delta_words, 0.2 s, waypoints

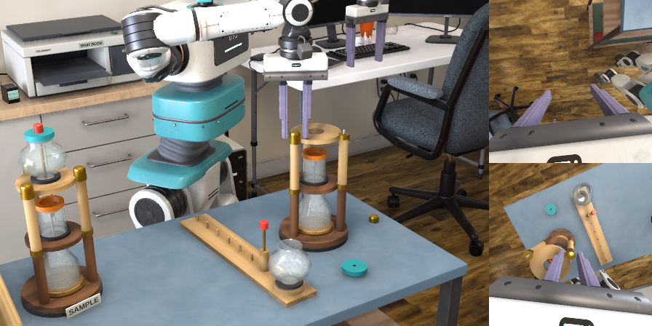R 97 506 1379, 0 100 0, -100 0 0, 32. L 352 521 2034, 0 100 1, -85 0 -53, 100. Base. Camera 779, -1 39 92, 100 2 0

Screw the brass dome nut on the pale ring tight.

R down 1 tipaway 0 close 32 L right 0 tipaway 0 B500500500
